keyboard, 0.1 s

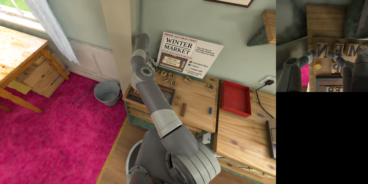R 51 821 748, 8 99 6, 93 -5 -37, 37, tips 0 -31 176, 30 118 163, 0 29 178, -30 116 164. Base. Camera 878, 0 87 50, 100 0 0

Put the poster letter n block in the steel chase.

> r7 s1 x14
